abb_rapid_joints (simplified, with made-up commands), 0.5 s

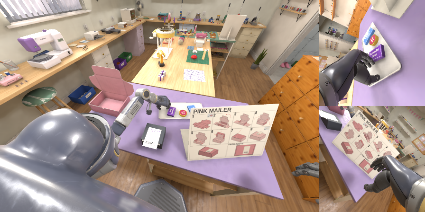R joints 102 74 -76 107 111 -74 -47, 377 -341 1011, 12 13 -98, 65 73 18, 60, tips 15 9 125, 21 84 126, 4 84 125, -13 85 121, -28 87 109. L joints 61 35 -56 83 57 -66 -68, 555 290 832, 32 12 -94, -56 82 -8, 36, tips 19 -18 125, 21 -71 126, 4 -68 125, -13 -69 121, -27 -71 110. Torso joints 570. Base. Head 32 48. Camera 98 41 1430, 56 36 -74, 53 -85 0
T_ROB_R: MoveAbsJ [101.6,73.6,-76.2,107.0,111.3,-73.8,-46.5], v10, fine, tool0;
T_ROB_R: g_MoveTo 60.0;
T_ROB_R: Set_thumb [15.0,9.0,124.8];
T_ROB_R: Set_index [21.1,84.0,125.8];
T_ROB_R: Set_middle [4.3,84.0,125.4];
T_ROB_R: Set_ring [-12.6,84.6,121.4];
T_ROB_R: Set_little [-27.8,86.7,109.2];
T_ROB_L: MoveAbsJ [60.8,35.2,-56.3,83.1,57.4,-66.0,-67.7], v10, fine, tool0;
T_ROB_L: g_MoveTo 36.4;
T_ROB_L: Set_thumb [19.4,-18.1,125.2];
T_ROB_L: Set_index [21.1,-70.9,125.9];
T_ROB_L: Set_middle [4.0,-68.1,125.5];
T_ROB_L: Set_ring [-12.8,-68.7,121.4];
T_ROB_L: Set_little [-27.4,-71.2,109.7];
Set_torso [570.0];
Set_base [0.0,0.0,0.0];
Set_head [32.2,48.1];

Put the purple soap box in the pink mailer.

T_ROB_R: MoveAbsJ [101.7,73.6,-76.2,107.0,111.3,-73.9,-46.6], v10, fine, tool0;
T_ROB_R: Set_thumb [15.0,8.8,124.8];
T_ROB_R: Set_index [21.1,84.2,125.8];
T_ROB_R: Set_middle [4.3,84.1,125.4];
T_ROB_R: Set_ring [-12.6,84.8,121.4];
T_ROB_R: Set_little [-27.7,86.4,109.2];
T_ROB_L: MoveAbsJ [46.0,52.9,-51.7,69.0,70.8,-80.9,-61.4], v150, fine, tool0;
T_ROB_L: g_MoveTo 50.5;
T_ROB_L: Set_thumb [15.1,-11.8,124.7];
T_ROB_L: Set_index [21.1,-81.5,125.4];
T_ROB_L: Set_middle [3.9,-81.6,125.6];
T_ROB_L: Set_ring [-12.8,-82.1,121.5];
T_ROB_L: Set_little [-27.4,-84.4,109.1];
Set_head [32.0,48.1];
